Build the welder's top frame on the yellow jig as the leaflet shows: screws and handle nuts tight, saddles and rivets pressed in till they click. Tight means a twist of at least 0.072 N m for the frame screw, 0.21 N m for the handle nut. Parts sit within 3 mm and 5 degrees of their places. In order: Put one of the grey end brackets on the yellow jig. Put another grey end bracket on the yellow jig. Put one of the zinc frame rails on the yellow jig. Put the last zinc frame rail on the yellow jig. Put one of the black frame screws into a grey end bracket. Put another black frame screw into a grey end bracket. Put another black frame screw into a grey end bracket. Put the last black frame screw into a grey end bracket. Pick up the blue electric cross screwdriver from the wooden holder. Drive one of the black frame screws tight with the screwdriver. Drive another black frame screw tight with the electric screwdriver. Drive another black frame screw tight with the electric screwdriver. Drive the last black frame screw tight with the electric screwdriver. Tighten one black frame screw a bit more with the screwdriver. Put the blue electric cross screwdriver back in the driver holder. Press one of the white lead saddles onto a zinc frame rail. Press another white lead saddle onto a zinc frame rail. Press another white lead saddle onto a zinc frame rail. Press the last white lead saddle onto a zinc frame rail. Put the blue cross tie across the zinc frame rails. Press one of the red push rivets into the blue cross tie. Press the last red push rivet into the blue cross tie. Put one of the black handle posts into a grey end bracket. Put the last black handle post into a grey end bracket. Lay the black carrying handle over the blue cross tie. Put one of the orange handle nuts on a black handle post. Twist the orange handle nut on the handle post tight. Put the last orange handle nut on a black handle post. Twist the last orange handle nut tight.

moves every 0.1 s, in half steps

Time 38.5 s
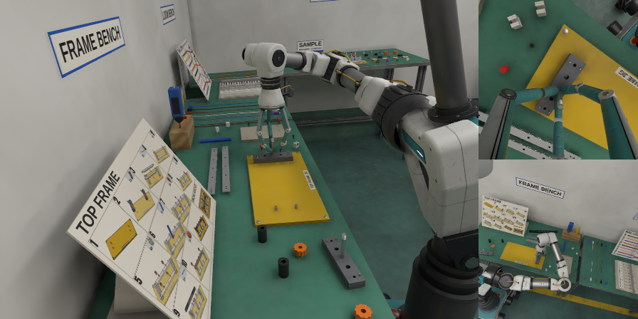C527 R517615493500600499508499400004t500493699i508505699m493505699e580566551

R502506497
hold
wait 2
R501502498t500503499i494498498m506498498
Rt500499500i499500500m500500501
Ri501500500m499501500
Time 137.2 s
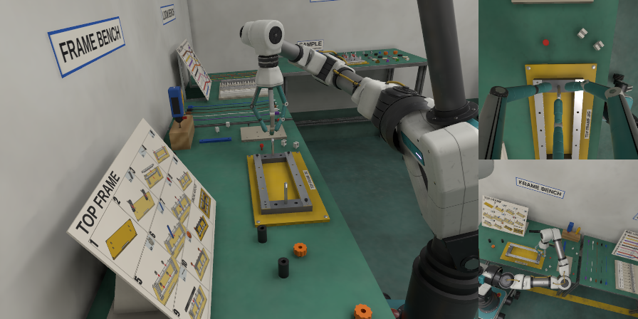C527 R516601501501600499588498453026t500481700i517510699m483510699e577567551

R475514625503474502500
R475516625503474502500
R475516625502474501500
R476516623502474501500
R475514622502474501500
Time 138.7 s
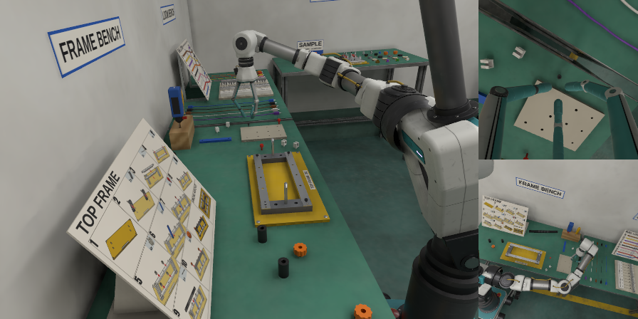C527 R500616577501600499600499502026t500481700i517510699m483510699e581570552

hold
R499504504
hold
hold
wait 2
R501496496
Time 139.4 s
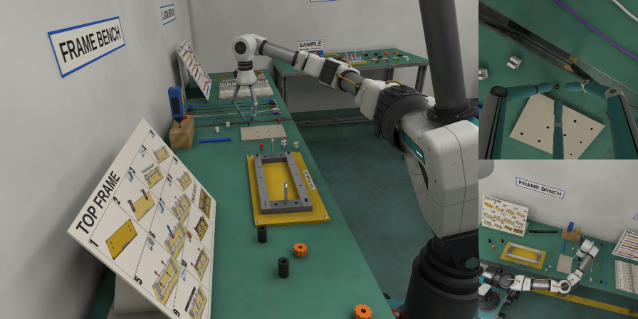C527 R499619580501600500600499501026t500481700i517510699m483510699e581571552

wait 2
R500502497
R500510497
R500516497
R500518497
R500518497
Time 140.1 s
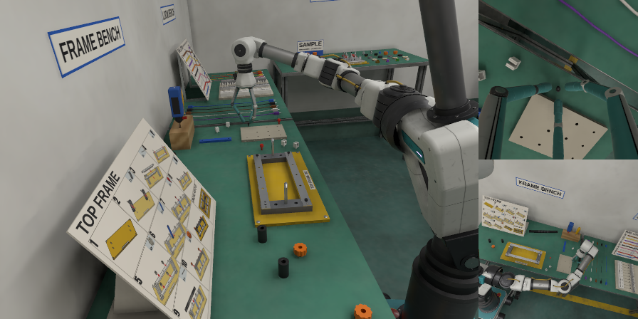C527 R498621580501600500600499501026t500481700i517510699m483510699e581571552

R500516497
R501510498
R502504497
hold
hold
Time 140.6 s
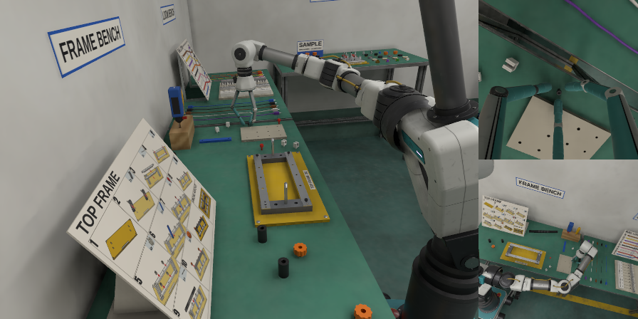C527 R498624580501600500600499501026t500481700i517510699m483510699e582572552

R501496498
Rt500503500i498499500m502499500
Rt500505500i496498500m504498500
Rt500505500
Rt500505500i496498500m504498500
Rt500505500i496497500m504498500
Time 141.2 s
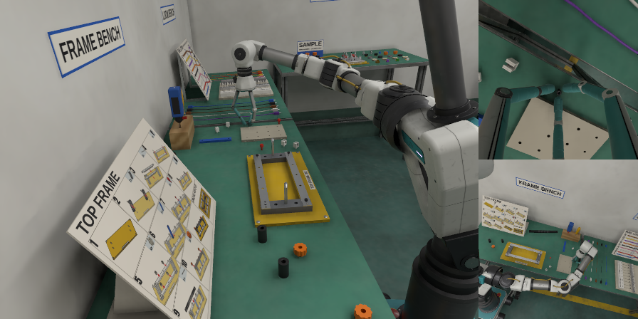C527 R498624580501600500600499501014t500487700i512507699m488507699e581572552

Rt500505500i496497500m504498500
Rt500505500i496497500m504497500
Rt500505500i496498500m504497500
Rt500502500i499500500m500499500
Rt500504498i494497497m506497497
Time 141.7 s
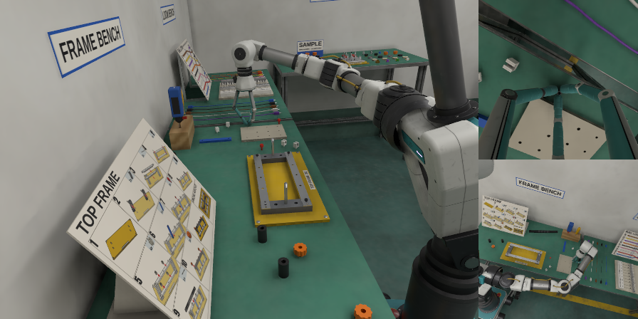C527 R498624580501600500600499501006t500493700i509505700m491505700e581572552

hold
Rt500505498i493496497m507496497
Ri494497498m507497498
Rt500504499
hold
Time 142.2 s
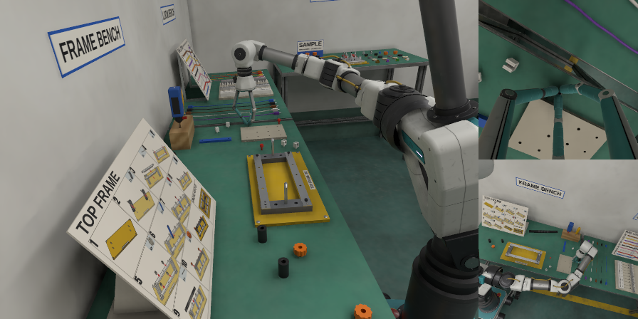C527 R498624580501600500600499501004t500494699i509505699m492505699e581572552

hold
R502490497
R502482497
R502476497
R502472497
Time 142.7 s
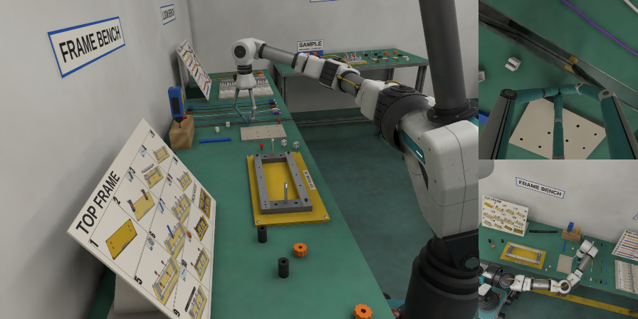C527 R498622580500600500600500501004t500494699i509505699m492505699e581571552

R502462497
R500448497
R501438496e479478495
R501438496
R502454497
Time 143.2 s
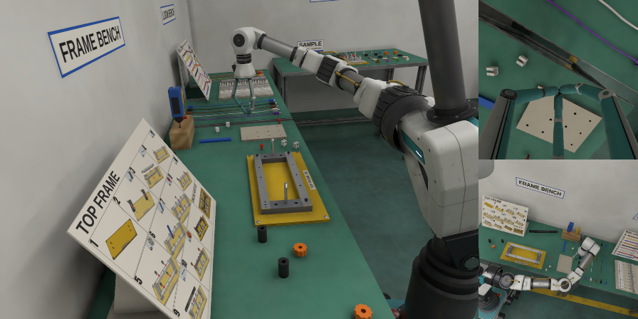C527 R498611579500600500600500501004t500494699i509505699m492505699e579568551

hold
hold
hold
R505490476
R505482452
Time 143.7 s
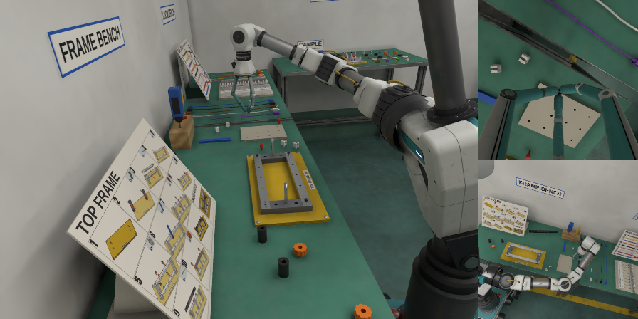C527 R498609578501600500600499502004t500494699i509505699m492505699e578567551

R506474419t500503499i493498498m507498498
R509470394
R511466378
R512466373e504492501
R510470372
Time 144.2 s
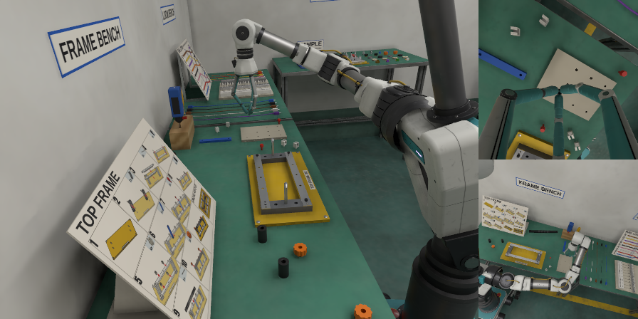C527 R499602554500600501600500501005t500494699i508505699m492506700e581567551

R509476369e494484498
R508486368
R507492370
R507494370
R507496370
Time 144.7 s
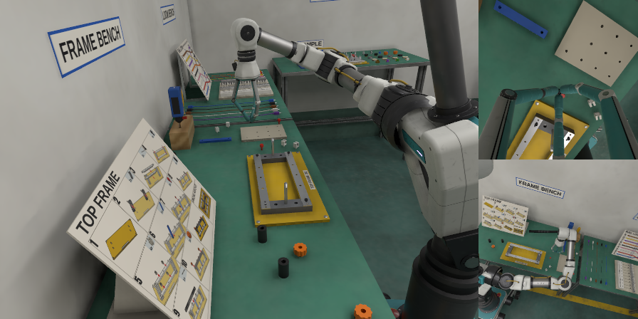C527 R500600525500600501600500501005t500494699i508505699m492506700e577565550

R507496370e465486490
R507498370
R507496370
R507498370
R506498371
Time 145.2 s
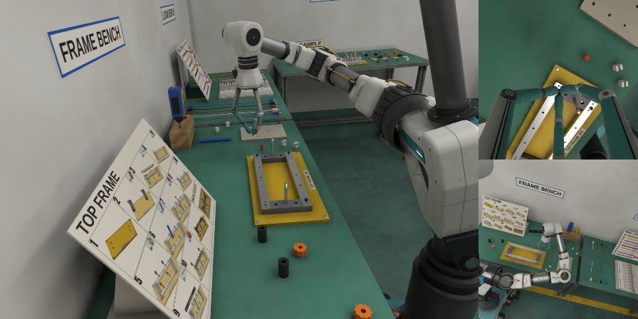C527 R500600496500600501600500501004t500494699i508505699m492506700e566561547

R504498370e436478469
R504498370
R505498369
R509504369
R514510370e430480450
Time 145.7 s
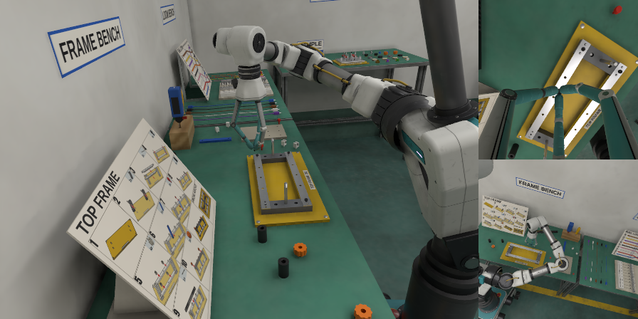C527 R501601467501600501600499501004t500494699i508505699m492506700e549555537

R516512371
R516512371m507496497
R516514371
R514514373e428484425
R514518387
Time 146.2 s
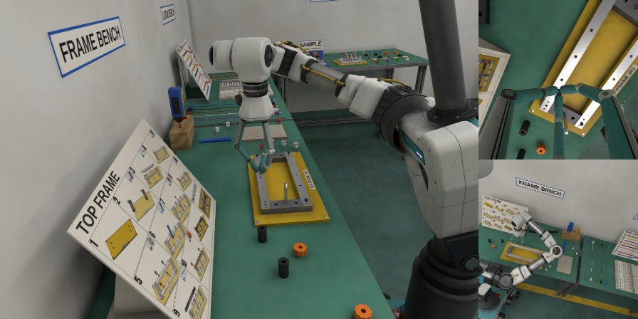C527 R503604442501600501600499502004t500493699i508505699m492505699e531550522

R512522408
R511528432
R509532450
R507534463
R506532470
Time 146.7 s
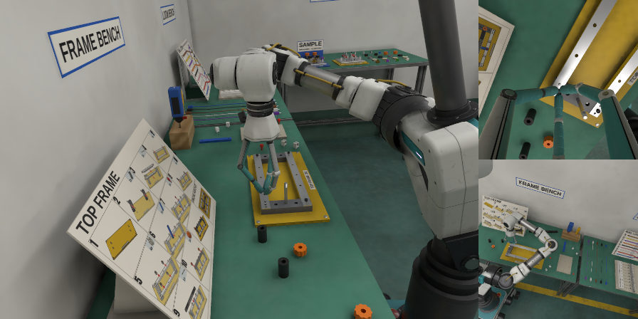C527 R505611426501600501600499501004t500493699i508505699m492505699e522550511

R504528481
R504522491
R502516497499498502500
R501510498
R501504498
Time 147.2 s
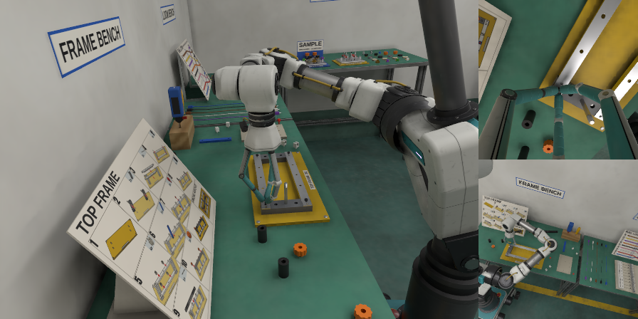C527 R505616424500600500600500502004t500493699i508505699m492505699e520552510

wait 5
R503500500
hold
hold
hold
hold
R500500497
hold
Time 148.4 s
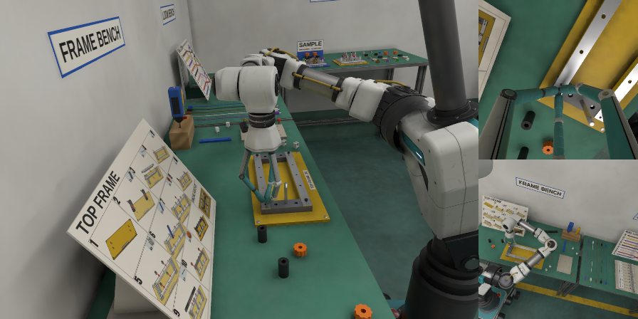C527 R505617424500600500600500502004t500493699i508505699m492505699e520552510

hold
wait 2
R502500497
hold
R504502498
R503502500
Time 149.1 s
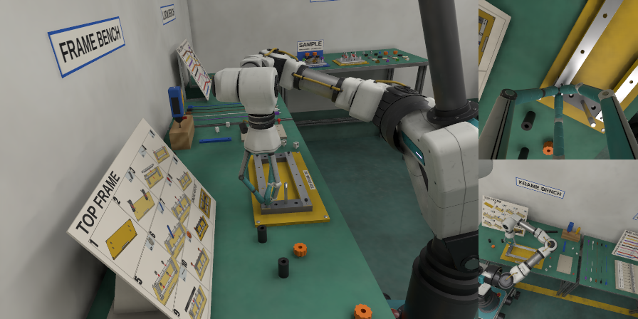C527 R505617424500600500600500502004t500493699i508505699m492505699e520553510

R501502498
R501502498
hold
hold
hold
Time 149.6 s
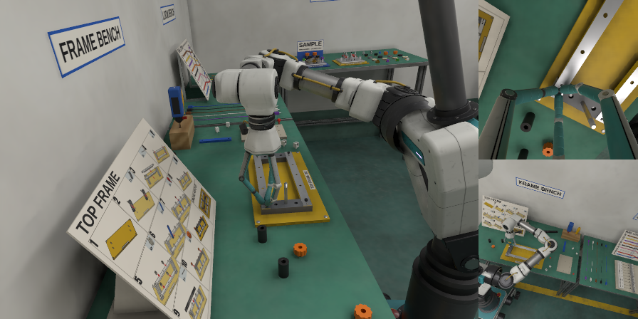C527 R505618424500600500600500502004t500493699i508505699m493505699e520553510

Rt500502500i497498499m503498499
Rt500499500i500500501m501500500
Ri501501500m499501500
Rt500498500i502501500m498501500
Rt500498500i502502500m498501500
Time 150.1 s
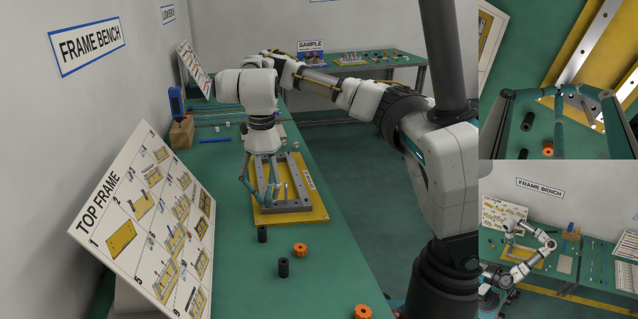C527 R505618424500600500600500502007t500492699i509506700m491506699e520553510

Rt500497500i503502500m498501500
Rt500491500i509505500m493504500
Rt500491500i507504500m494503500
Ri504502500
Rm498500500
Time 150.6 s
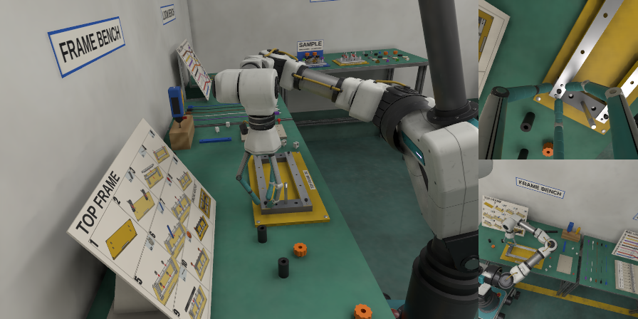C527 R505618424500600500600500502025t500482700i517510700m484510700e520553510

Rt500499500
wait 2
R501488498t500495500i505502500m495503500e505492503
R502478497t500489500i509505500m490506500
R502464497t500485500i514507500m487508500
R501450498500502500500t500485500i513507500m487507500
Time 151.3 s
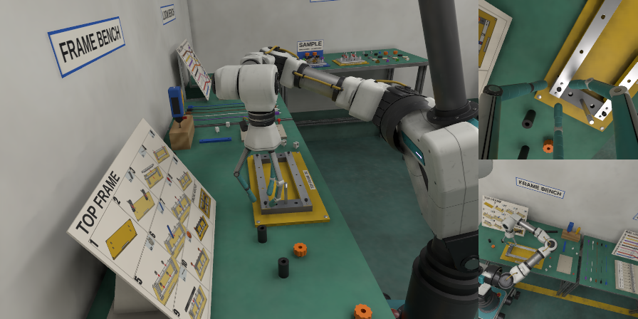C527 R505615424500600500600500502047t500470700i525515700m474515700e521551510

R493424510500514500500i509505500
R487402522500526500500
R483394534500536500500t500499500
R482404539500540500500
R484426543500542500500
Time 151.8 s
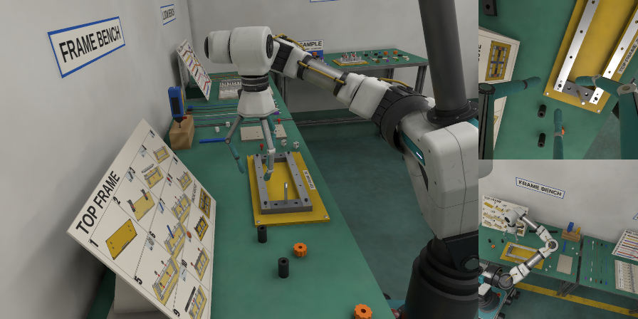C527 R502596430500600499599500483066t500461700i534519700m466519700e525543512

R485446546502544501500
R485460548503544500500e534480529
R485464548503544500500e538474529
R487466550500546500500e545470530
R488466551500546500500
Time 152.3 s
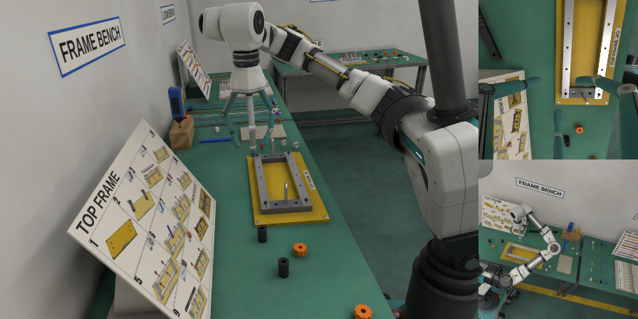C527 R499586441500600500587500451066t500461700i534519700m466519700e534537518

R486466551500544500500
R484466550502544501500
R485464548502544501500
R487464550502544501500
R487466550500544500500
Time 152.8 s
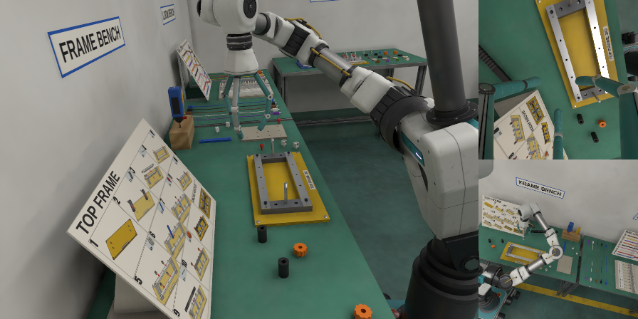C527 R495578453500600500565500424066t500461700i534519700m466519700e540534523

R487466550500544500500e527490517
R486464551502544501500
R487464550502544501500
R487466550502544501500
R487468550500546500500
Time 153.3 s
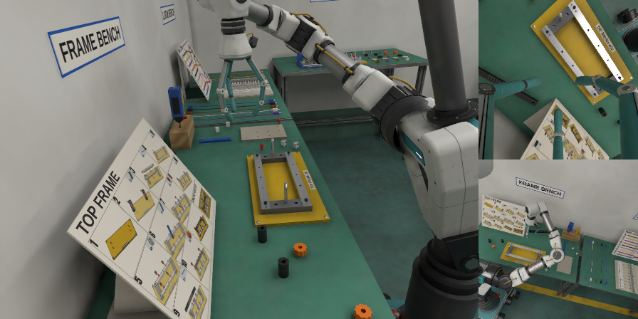C527 R493572463500600500539500408066t500461700i534519700m466519700e546532526

R487466550500546500500
R488464548502544501500
R490470542502536501500
R492478531502528501500
R497486518
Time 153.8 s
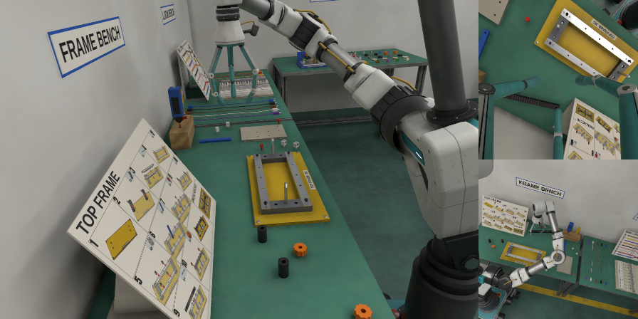C527 R490565474500600500507500400066t500461700i534519700m466519700e549531527

hold
R501496498500502500500
hold
hold
B500499500
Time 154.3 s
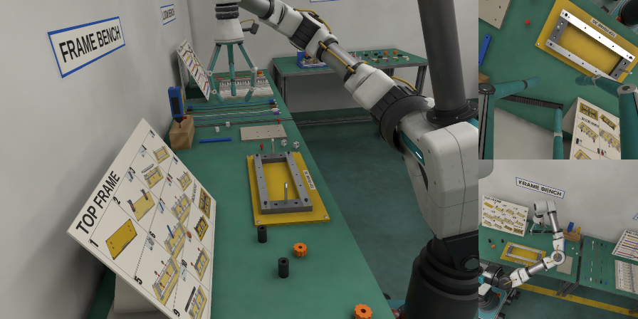C527 R489564476500600500502500400066t500461700i534519700m466519700e550530527

B503493500
B509482500
B516470500
B521459500
B524451500
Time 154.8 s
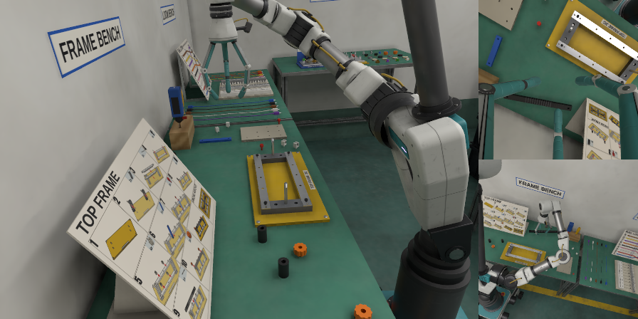C527 R484564487500600500502500400066t500461700i534520700m466519700e545531540

B526447500
R503498502500500500500 B528447500
B527449500
B524454500
B520461500
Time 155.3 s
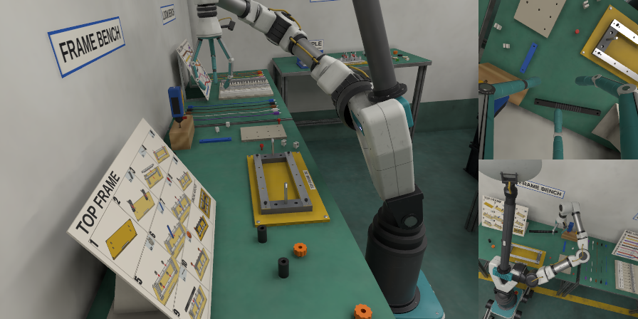C527 R473565516500600500502500400066t500461700i534519700m466519700e533531570

B515471500
B509482500
hold
hold
hold
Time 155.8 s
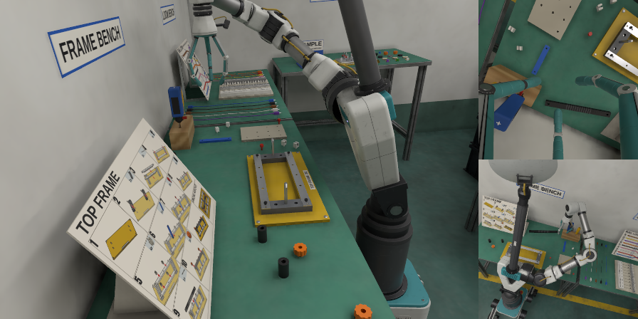C527 R469564526500600500502500400066t500461700i534519700m466519700e528530577

hold
hold
hold
hold
hold
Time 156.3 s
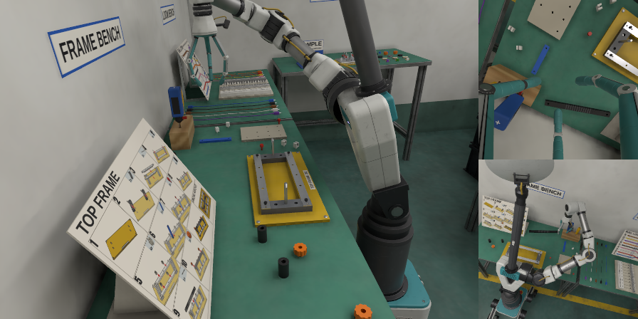C527 R469564527500600500502500400066t500461700i534519700m466519700e529530578

hold
hold
R485498507t500497500i503502500m497502500
R464498516
R438500529
R418500535e475488473
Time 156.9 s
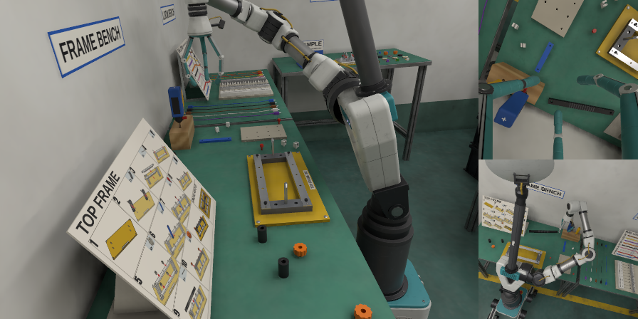C527 R463565529500600500502500400072t500458700i537521700m463521699e527531577

R408500543
R404498545
R403498546
R405498543
R421498535
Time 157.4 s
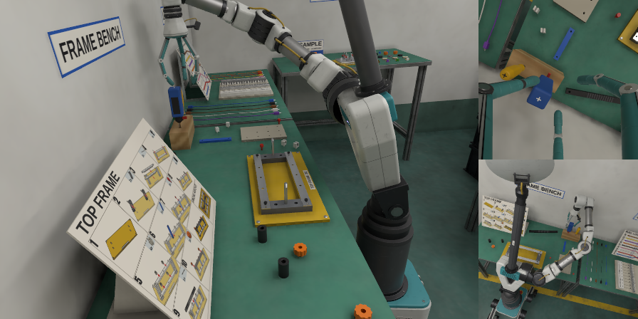C527 R442565540501600499502499400072t500458700i537521700m463521699e518529567

R441498527
R467498516
hold
R498496499
hold
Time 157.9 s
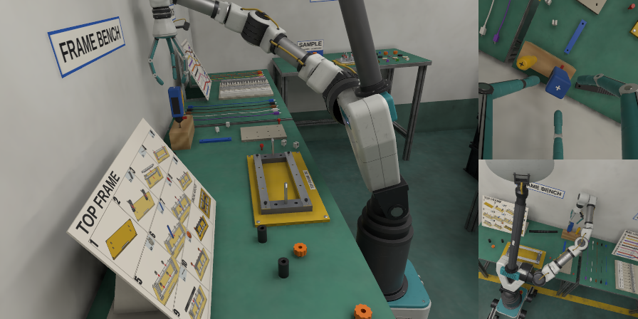C527 R434565544500600500502500400072t500458700i537521700m463521699e513529562

hold
hold
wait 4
R503498495500492500500t500501500i498499500m502499500
R503502495500482500500t500505499i494497499m506497499
R502506497500470500500t500502500i498499500m502499500
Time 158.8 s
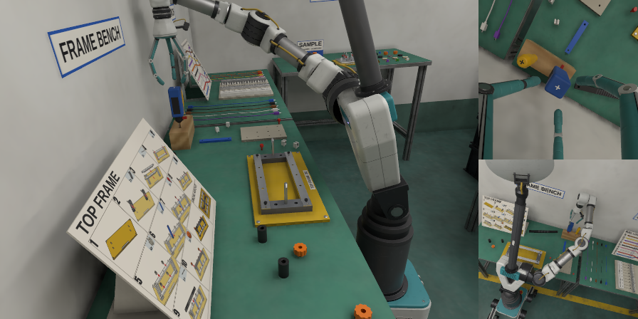C527 R434565544500600500509500400065t500461699i533519699m467519699e513529562

R501508498500460500500t500503500i496498500m504498500
R501510498500454500500t500499500i501500500m499501500
R502510497500454500500i501500500m499501500e498506503
R502510497500454500500t500499500
R502508497500454500500
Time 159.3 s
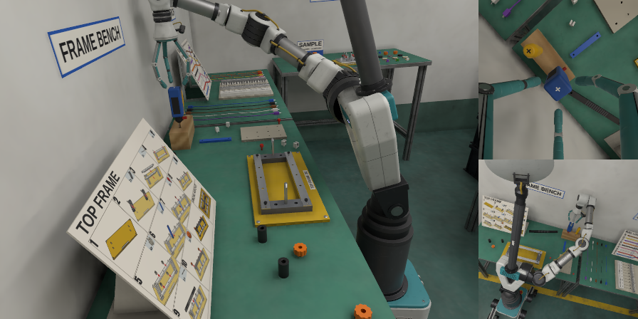C527 R434568544500600500542500409066t500460699i534519699m466520699e513530564

R501510496500452500500
R501510496500452500500
R501508496502454501500
R502508497502454501500
R502510497500454500500
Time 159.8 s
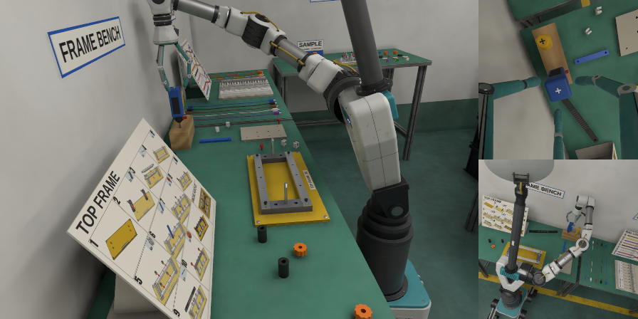C527 R433571544500600500572500430066t500460699i534519699m466520699e513531565

R502510497500454500500
R502508497500454500500
R502508497500452500500
R502508497500452500500
R501510498500454500500
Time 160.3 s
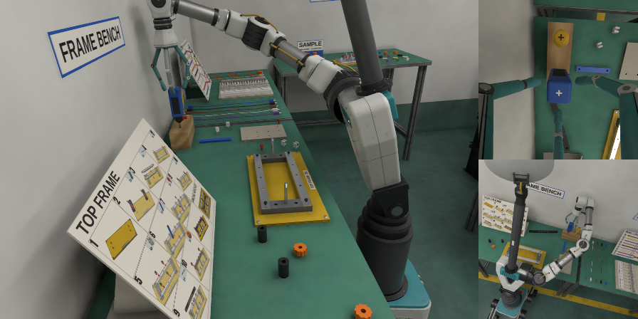C527 R433573544500600500591500457066t500460699i534519699m466520699e513533566

R503508500500454500500
R502508497500454500500
R502508497500454500500
R502512497500456500500
R502522497500466500500
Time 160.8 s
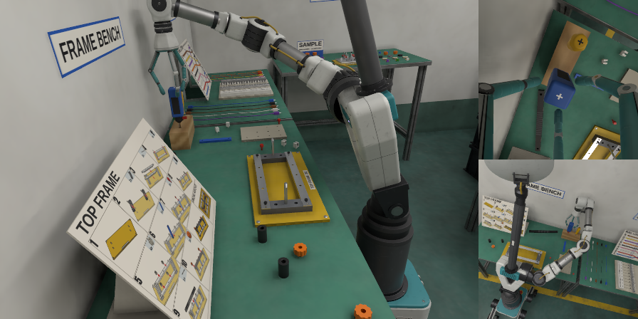C527 R432576544500600500600500495066t500460699i534519699m466520699e512535567

R502536497500476500500
R501548498
R501554498e503526520
R502558497
R502558497
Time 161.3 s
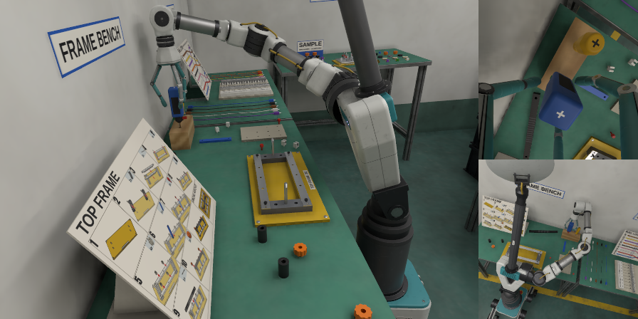C527 R432587544501600500600499502066t500460699i534519699m466520699e513540571

R502546497
R504534498
R504520498
hold
hold
